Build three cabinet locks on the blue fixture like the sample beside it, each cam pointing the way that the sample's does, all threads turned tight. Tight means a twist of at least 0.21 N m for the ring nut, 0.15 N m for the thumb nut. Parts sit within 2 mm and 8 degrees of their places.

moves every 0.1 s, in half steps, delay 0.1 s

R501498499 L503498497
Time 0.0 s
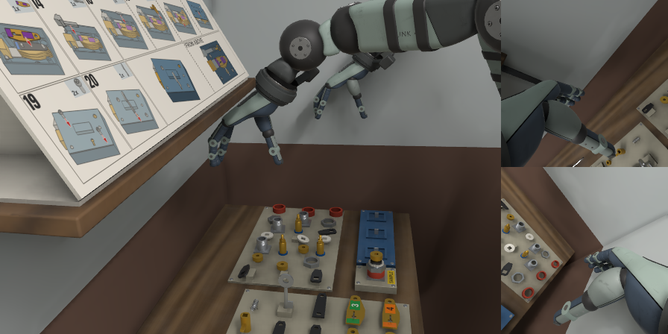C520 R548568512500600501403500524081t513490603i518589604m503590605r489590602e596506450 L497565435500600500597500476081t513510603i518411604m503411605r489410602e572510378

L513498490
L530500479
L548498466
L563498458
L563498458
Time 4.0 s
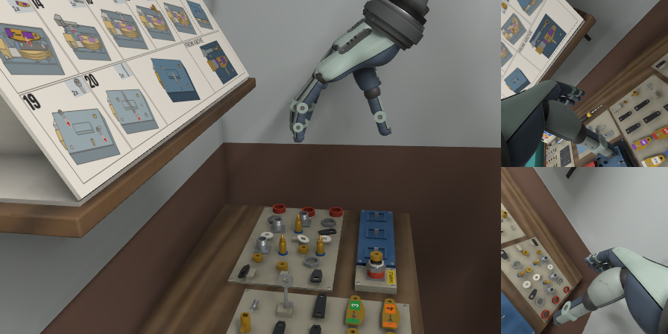C520 R547543481500600501400500508081t513490603i518589604m503590605r489590602e605484428 L527541389500600500600500492081t513510603i518411604m503411605r489410602e603480339

R503458497e497460500 L503460497e497460500
R503458497e497460500 L501458499e496460501
R501456499e499460501 L501456499e499460501
R501458499e499460501 L501458499e499460501
R501458499e499460501 L503460497e497460500
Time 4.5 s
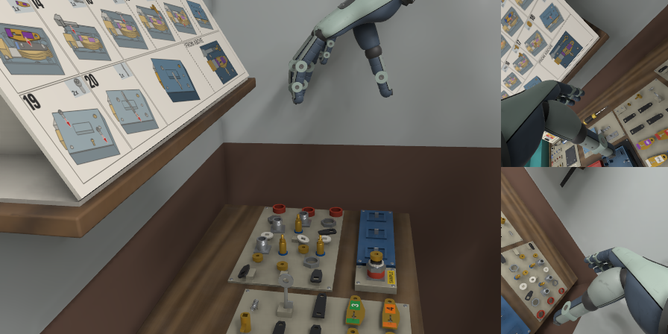C520 R547532481500600501400500508081t513490603i518589604m503590605r489590602e605472428 L527529389500600500600500492081t513510603i518411604m503411605r489410602e603469339

R504464499e496462501 L504466499e494462500
R504474499e492466500 L504474499e493464501
R501488499 L501486499
hold
hold
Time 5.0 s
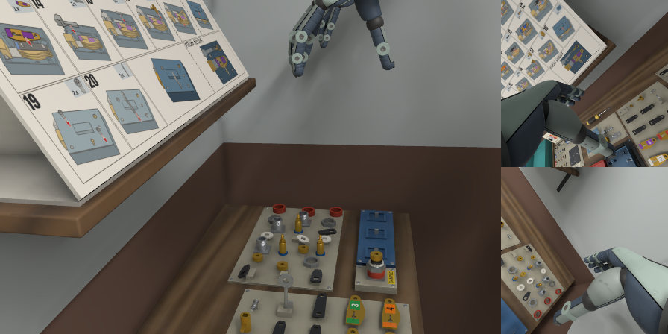C520 R547526481500600500400500508081t513490603i518589604m503590605r489590602e604463428 L527523389500600500600500492081t513510603i518411604m503411605r489410602e602460339

R503496497
hold
hold
L503498497
Ri501500500r500489501
Rm501500500r500467495
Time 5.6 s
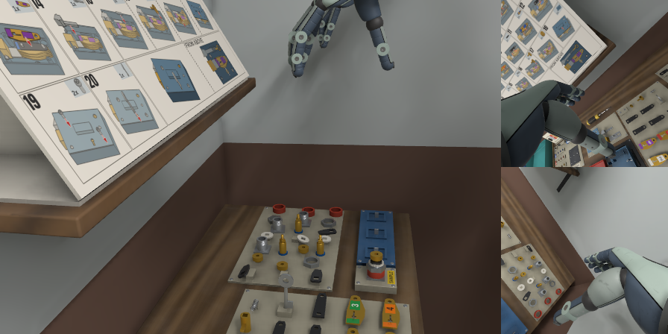C520 R547525481500600500400500508081t513490603i518589604m503590605r489590602e605463428 L527523389500600500600500492081t513510603i518411604m503411605r489410602e603460339

Ri502500500m502500500r501448474
Rr502455458
Rr502477459
hold
Rr501501492
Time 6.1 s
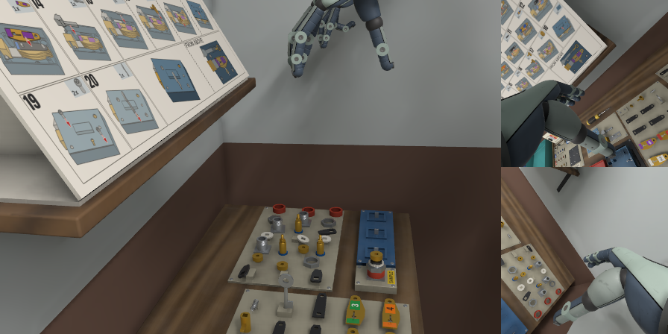C520 R547525481500600500400500508081t513490603i520589604m505590605r491533565e604463428 L527523389500600500600500492081t513510603i518411604m503411605r489410602e603460339

Rt500501500i500497501m500499500r500500497
R487500493500494500500t500504501i500493501m500496500
R468504487500484500500t500507501i500490501m500492500
R446524483500478500500t500509501i500489500m500490500
R431550478500476500500t500511501i500490500m500489500
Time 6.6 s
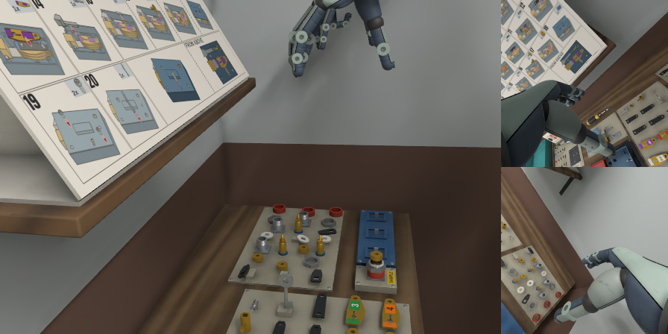C520 R544526480500600500400500503079t513493604i520582606m505586605r492534556e603464430 L527523389500600500600500492081t513510603i518411604m503411605r489410602e603460339

R428572475500474503500t500511500i500490500m500489500
R437586478500474503500t500511500i500489500m500489500
R448594481500474500500t500510500i500489500m500489500
R459596484500474500500t500511500i500489500m500489500
R466600486500474503500t500511500i500495500m500489500
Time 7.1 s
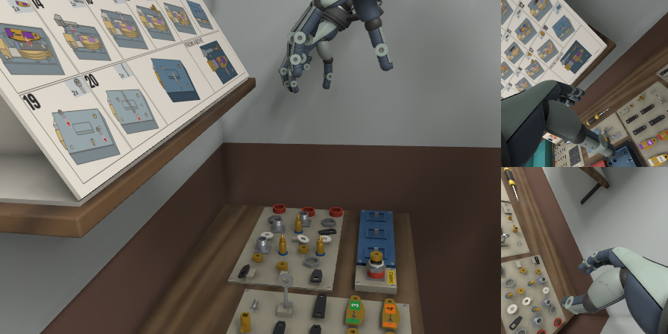C520 R526546474501600500402501478047t513509605i520566606m505569605r492534555e588473438 L526523389500600500600500492081t513510603i518411604m503411605r489410602e603460339

R469604488500474503500t500509500i500496500m500495500
R473604490501474501500t500503500m500496500e445572538
R477604491501474501500m500499500e449578536
R480606491500474500500t500508498i500494499m500494499r500500499e456582541
R483606491500474500500t500502500i500499500m500499500r500500501e462588544
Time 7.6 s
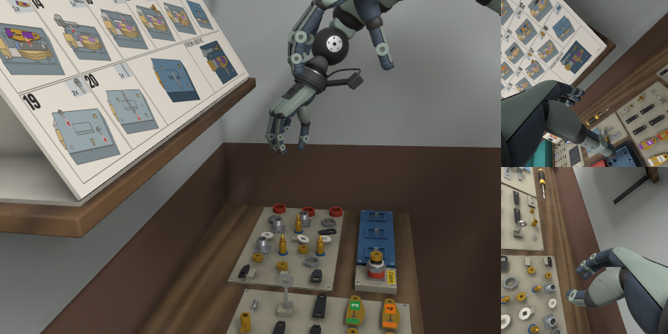C520 R517575471500600500411500454028t513519605i520559606m505559605r492534555e574490448 L527523389500600500600500492081t513510603i518411604m503411605r489410602e603460339

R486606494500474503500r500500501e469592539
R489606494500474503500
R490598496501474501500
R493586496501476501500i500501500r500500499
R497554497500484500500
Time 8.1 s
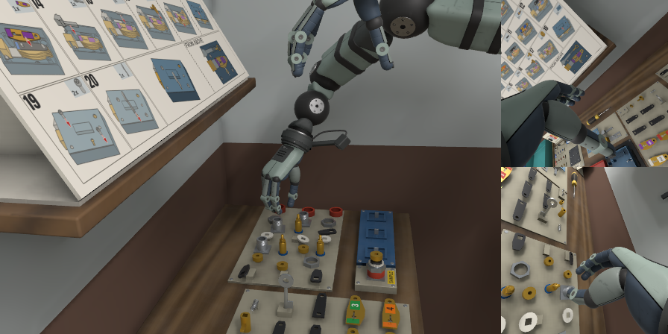C520 R512605470500600500426500433025t513521605i520557605m505558605r492534556e566515459 L527523389500600500600500492081t513510603i518411604m503411605r489410602e603459339

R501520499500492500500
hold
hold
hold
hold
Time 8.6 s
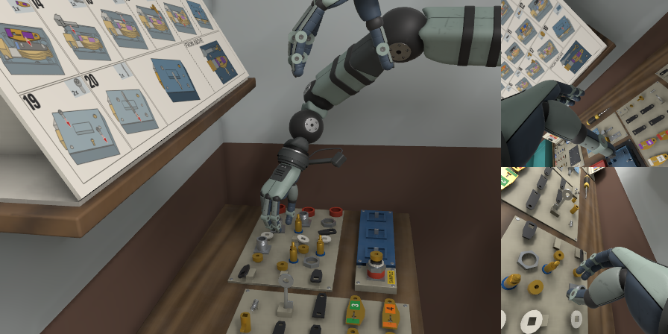C520 R512612470500600500431500427025t513521605i520558605m505558605r492534555e566523463 L527523389500600500600500492081t513510603i518411604m503411605r489410602e603459339

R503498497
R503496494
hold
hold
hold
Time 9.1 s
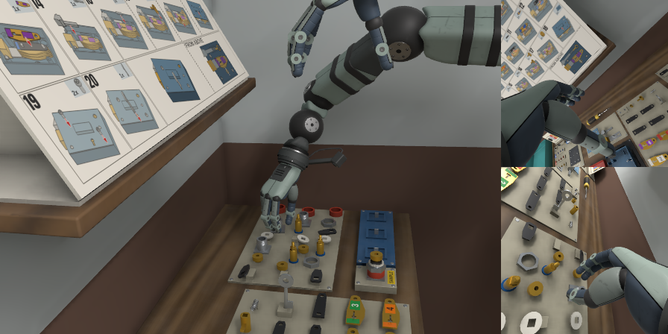C520 R512612469500600500431500427025t513521605i520558605m505558605r492534555e566523462 L527523389500600500600500492081t513510603i518411604m503411605r489410602e603459339

hold
R510496485
R519496470
R523500458
R524506456
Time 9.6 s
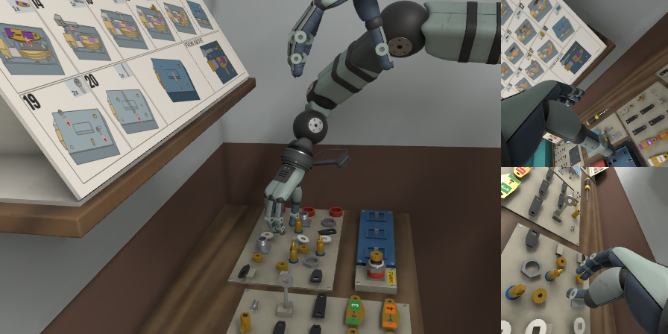C520 R514612466500600500431500428025t513521605i520558605m505558605r492534555e565520459 L527523389500600500600500492081t513510603i518411604m503411605r489410602e603459339

R517504472
hold
hold
hold
R500516497
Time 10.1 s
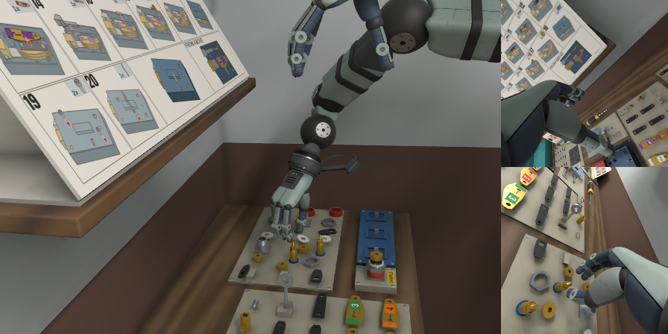C520 R516613461500600500431500428025t513521605i520558605m505558605r492534555e564518454 L527523389500600500600500492081t513510603i518411604m503411605r489410602e603459339

R500534497
R501540499
R501534499
R501524499
R503514497
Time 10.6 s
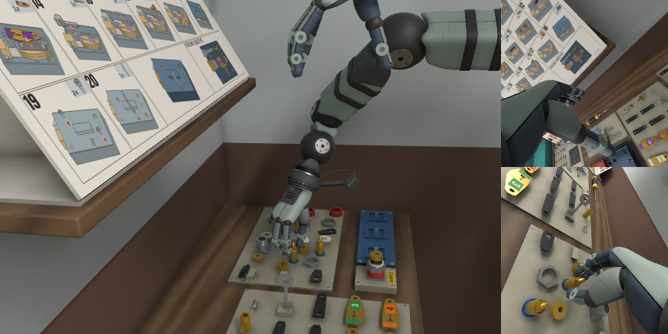C520 R516621461500600500431500428025t513521605i520558605m505558605r492534555e564525456 L527523389500600500600500492081t513510603i518411604m503411605r489410602e603459339

R503506497
hold
hold
Rt500503500i500498500m500498500
Rt500506500i500494500m500495500
Rm500495500
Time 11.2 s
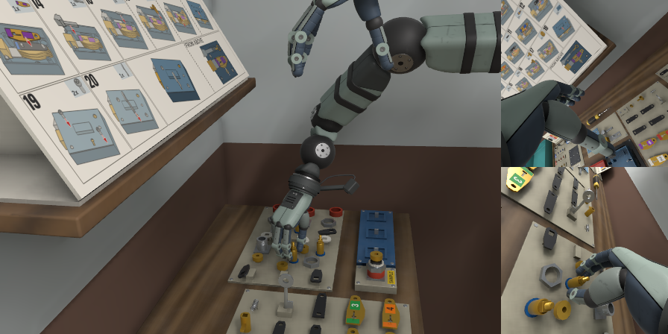C520 R516623461500600500431500428023t513522605i520557605m505557605r492534555e564527456 L527523389500600500600500492081t513510603i518411604m503411605r489410602e603459339

Rt500506500i500494500m500495500
Rt500505500i500494500m500495500
Rt500505500i500494500m500495500
Rt500501500i500498500m500499500
Rt501506498i499498499m500499499
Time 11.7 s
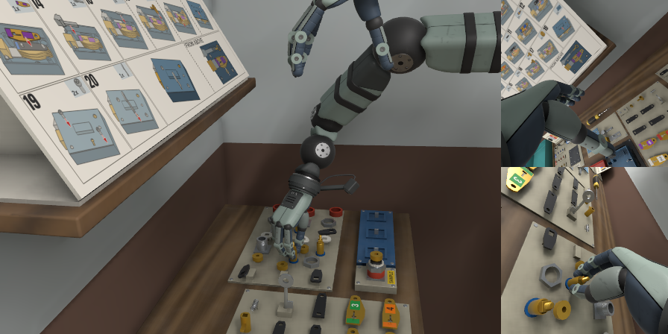C520 R516623461500600500431500428010t512528605i520550606m505550606r492534555e564527456 L527523389500600500600500492081t513510603i518411604m503411605r489410602e603459339

Rt501511496i499496498m500497498r500500498
Rt502513495i499494497m500495497
R501496499i499493497r500500497
R501486499t501509497i499493498m500495498
R504472499500502500500m500496499r500500498
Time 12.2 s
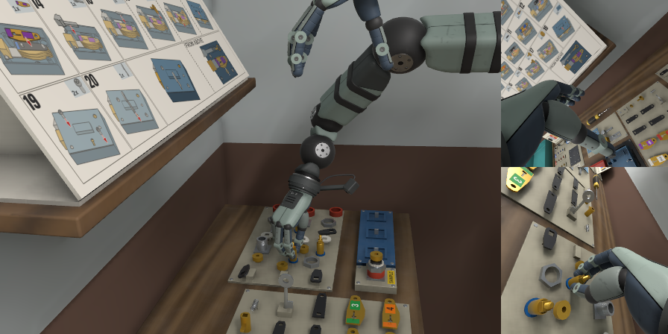C520 R516622461500600500431500428007t513530604i520550605m505549604r492534553e564527456 L527523389500600500600500492081t513510603i518411604m503411605r489410602e603459339

R520452503500512500500r500500498
R538440510500524500500r500500498
R562444520501530499500
R583458530501534499500t502512496i498492497m499495497r500500498
R594472536499536499500t502513496r500501498e511460500
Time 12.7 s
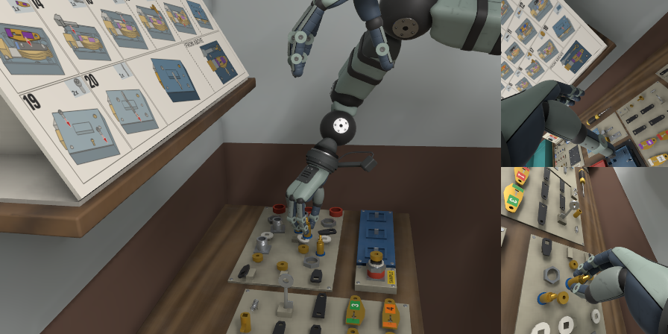C520 R526610465500600500419500442007t512530604i520550606m505549605r492534550e565513452 L527523389500600500600500492081t513510603i518411604m503411605r489410602e603459339

R599484537499536499500t502514496i498491497m500494498e511474514
R597494539501536499500m500495498
R597504539501536499500t502511496i499492497m500496499r500501499
R596516537500536500500t502510496i498492497
R587526532499534499500t502509497m500497499r500501499
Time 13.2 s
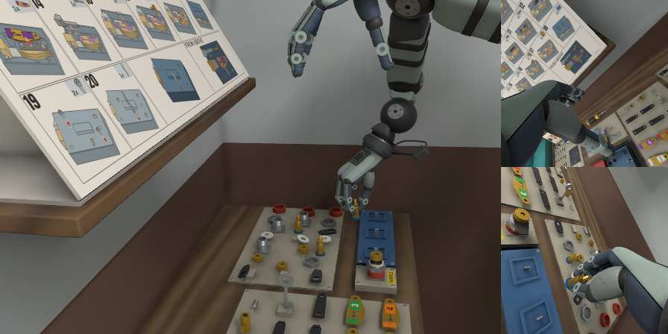C520 R551608476500600500404500473007t512530604i521550606m505549605r492535548e569505458 L527523389500600500600500492081t513510603i518411604m503411605r489410602e603460339

R561534522500526497500i498493498
R528536509501518499500
R508524500500510500500
hold
hold
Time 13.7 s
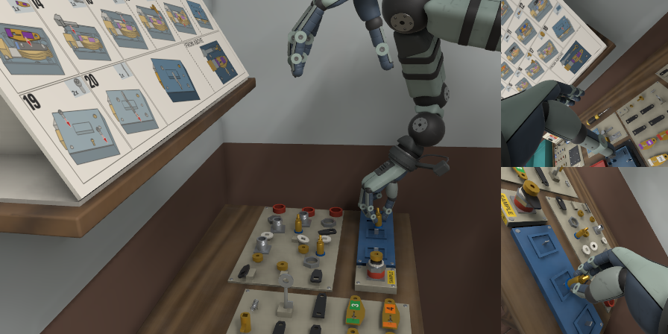C520 R562616481500600500400500492007t513530604i520550606m505549605r492536547e570512468 L527523389500600500600500492081t513510603i518411604m503411605r489410602e602460339

hold
hold
hold
R501498499499504504500
R500500497497512511500
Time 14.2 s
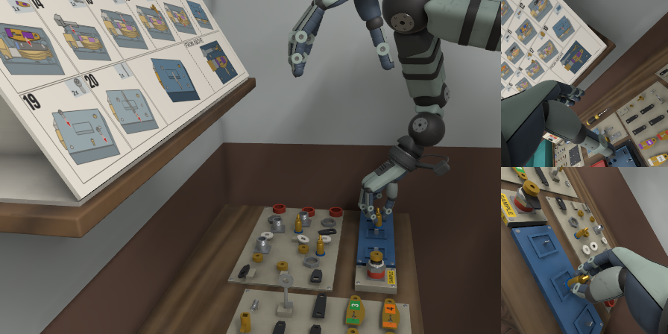C520 R562616481500600499400500492007t513530604i520550606m505549605r492536547e570512468 L527523389500600500600500492081t513510603i518411604m503411605r489410602e603460339

R500504497497514511500
R501506499
R501508499
R500508497
R503510497
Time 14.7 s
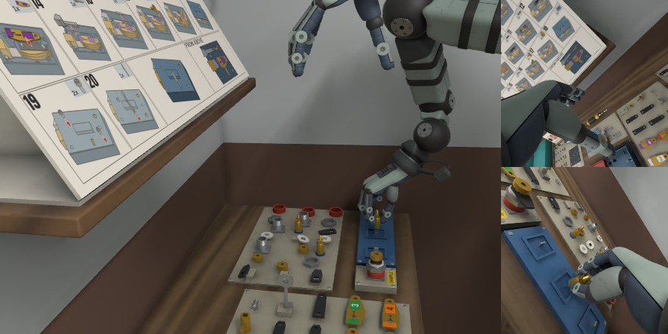C520 R561617481494600498400494499007t512530604i520549606m505548605r492536547e572514472 L527522389500600500600500492081t513510603i518411604m503411605r489410602e603460339

R501498499500500500500t503512496i499492497
hold
hold
Rm500497498
hold
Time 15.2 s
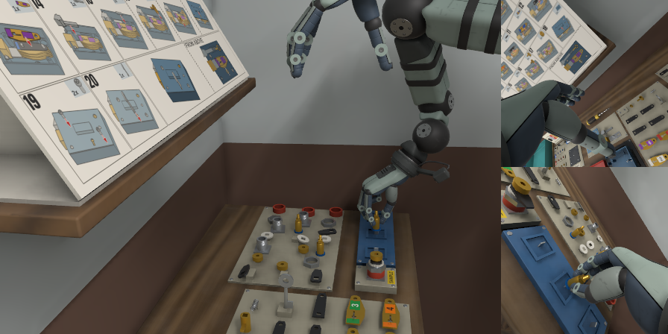C520 R561618481494600498400494499007t513530604i521549606m505549605r492536547e572515472 L526523389500600500600500492081t513510603i518411604m503411605r489410602e602460339

hold
R503496497t502509497m500498499
R503494497
R503494497500504500500
R503496497501508501500
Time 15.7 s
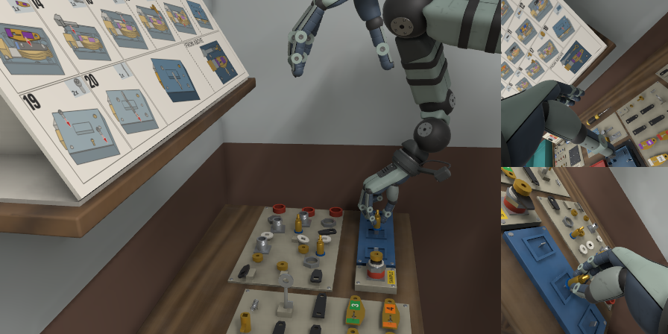C520 R561617481494600498400494500007t513530604i521549606m505548604r492536547e572514472 L527523389500600500600500492081t513510603i518411604m503411605r489410602e603460339

R504498496501508501500
R504504496500506500500
R501508499
R501508499
R501508499
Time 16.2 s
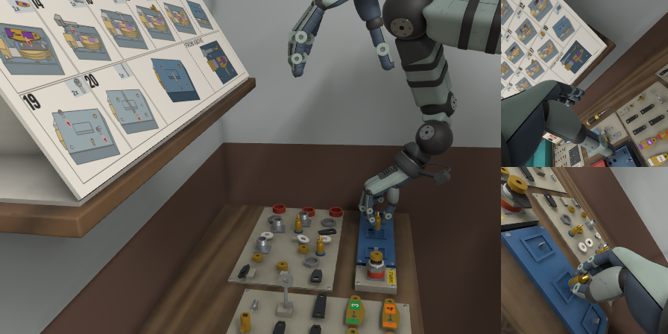C520 R562618480493600498400493505007t513530604i521549606m505549604r492536547e571515472 L527523389500600500600500492081t513510603i518411604m503411605r489410602e603460339

R503508497
R504506499
R504506499
R503506497
hold
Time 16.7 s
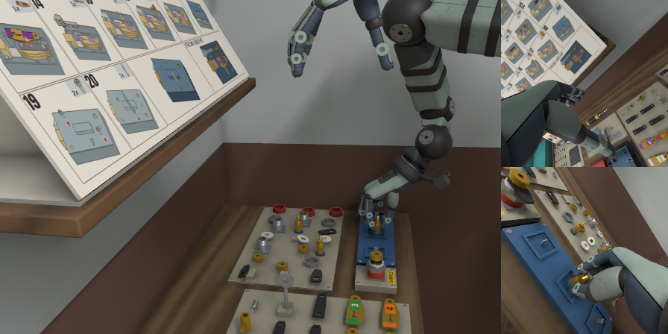C520 R561621480493600498400493505007t513530604i521549606m505549604r492536547e571517473 L527523389500600500600500492081t513510603i518411604m503411605r489410602e603460339

hold
Rt503508498i498493498m500498500
Rt501502499i499498499m500499500
Rt500499500i500501500m500500499
Rm500501500
Rt500499500m500501500
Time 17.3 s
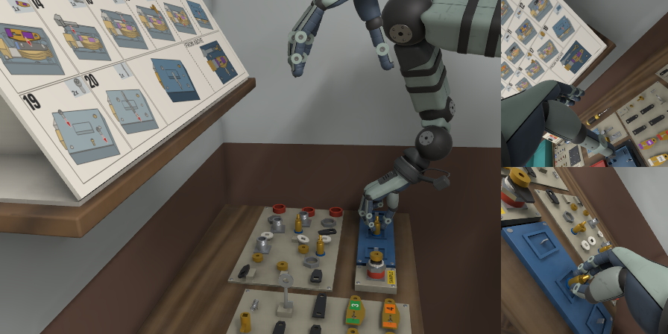C520 R562621480493600498400493505008t512529604i521551606m505549605r492536547e571517473 L527523389500600500600500492081t513510603i518411604m503411605r489410602e603460339

Rt500499500i500501500m500501500
Rt500496500i500503500m500503500
Rt500496500i500504500m500505500
Rm500505500
hold
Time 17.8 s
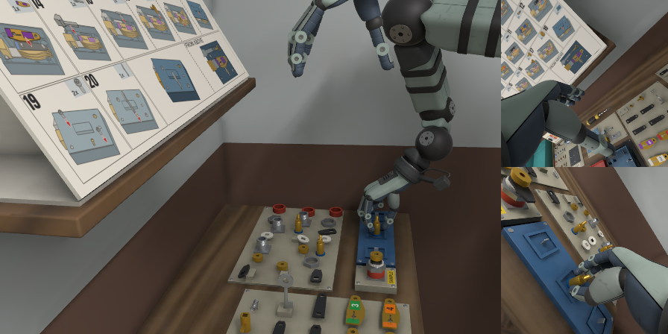C520 R562621480494600498400494505016t512526604i521554606m505554605r492536547e571517473 L527523389500600500600500492081t513510603i518411604m503411605r489410602e603460339

R501496499m501500500r500499504
R501480499t500499500i499500499m500499500
R500462500t500498500i499501499m500501500r500499504
R489442503500502500500t500496500i499503499m500503500r500499504
R472434505500506500500i500503500r500499504
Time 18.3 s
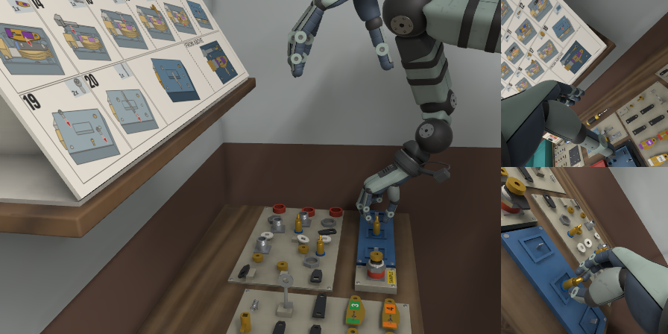C520 R561616481494600498400494505019t512524604i520556605m505555605r492535551e571514472 L527523389500600500600500492081t513510603i518411604m503411605r489410602e603460339

R446452514500514497500e484450421
R421476522500520494500r500500502
R406492525501522496500
R405500526501522499500
R406508528500524497500
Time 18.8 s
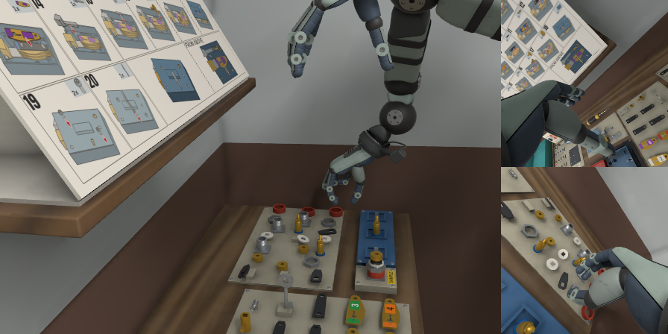C520 R542607486497600499402497520025t512521604i520558605m505558605r492534555e568503453 L526523389500600500600500492081t513510603i518411604m503411605r489410602e602459339

R411514526500524497500
R426520522500524497500
R445522515500522497500
R470514507501514499500
hold
